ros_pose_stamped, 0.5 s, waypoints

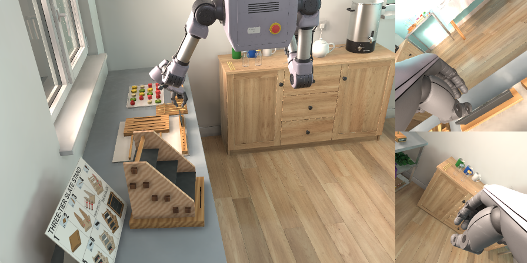R 400 -275 377, 7 -2 -100, 100 0 7, 16, tips 15 31 125, 22 63 126, 5 63 126, -11 41 66, -27 37 59. L 378 358 131, 0 -3 -100, 1 100 -3, 16, tips 15 -31 124, 22 -63 126, 5 -62 125, -11 -40 66, -27 -38 59. Base. Camera -1601 393 1083, 86 -6 -50, -10 -99 -6
right_pose: {position: {x: 0.4004, y: -0.2753, z: 0.3772}, orientation: {x: 0.707, y: 0.706, z: 0.020, w: 0.032}}
right_gripper: {position: 0.0164}
right_thumb: {thumb_x: 0.0149, thumb_y: 0.0313, thumb_z: 0.1245}
right_index: {index_x: 0.0218, index_y: 0.0626, index_z: 0.1257}
right_middle: {middle_x: 0.0050, middle_y: 0.0627, middle_z: 0.1255}
right_ring: {ring_x: -0.0114, ring_y: 0.0406, ring_z: 0.0658}
right_little: {little_x: -0.0270, little_y: 0.0374, little_z: 0.0594}
left_pose: {position: {x: 0.3783, y: 0.3583, z: 0.1311}, orientation: {x: 0.005, y: 1.000, z: -0.013, w: 0.001}}
left_gripper: {position: 0.0163}
left_thumb: {thumb_x: 0.0153, thumb_y: -0.0311, thumb_z: 0.1243}
left_index: {index_x: 0.0218, index_y: -0.0625, index_z: 0.1256}
left_middle: {middle_x: 0.0050, middle_y: -0.0623, middle_z: 0.1253}
left_ring: {ring_x: -0.0113, ring_y: -0.0398, ring_z: 0.0660}
left_little: {little_x: -0.0271, little_y: -0.0377, little_z: 0.0592}
base: {forward: 0.0000, left: 0.0000, turn_left: 0.000}

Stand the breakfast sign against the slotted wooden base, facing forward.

right_pose: {position: {x: 0.4005, y: -0.2754, z: 0.3773}, orientation: {x: 0.707, y: 0.706, z: 0.020, w: 0.032}}
right_gripper: {position: 0.0168}
right_thumb: {thumb_x: 0.0146, thumb_y: 0.0307, thumb_z: 0.1247}
right_index: {index_x: 0.0219, index_y: 0.0630, index_z: 0.1253}
right_middle: {middle_x: 0.0050, middle_y: 0.0627, middle_z: 0.1256}
right_ring: {ring_x: -0.0115, ring_y: 0.0404, ring_z: 0.0652}
right_little: {little_x: -0.0272, little_y: 0.0373, little_z: 0.0594}
left_pose: {position: {x: 0.3736, y: 0.3618, z: 0.0590}, orientation: {x: 0.005, y: 0.998, z: -0.057, w: 0.000}}
left_gripper: {position: 0.0181}
left_thumb: {thumb_x: 0.0153, thumb_y: -0.0301, thumb_z: 0.1243}
left_index: {index_x: 0.0223, index_y: -0.0630, index_z: 0.1255}
left_middle: {middle_x: 0.0050, middle_y: -0.0633, middle_z: 0.1253}
left_ring: {ring_x: -0.0114, ring_y: -0.0397, ring_z: 0.0661}
left_little: {little_x: -0.0274, little_y: -0.0380, little_z: 0.0596}
base: {forward: 0.0002, left: 0.0000, turn_left: 0.000}
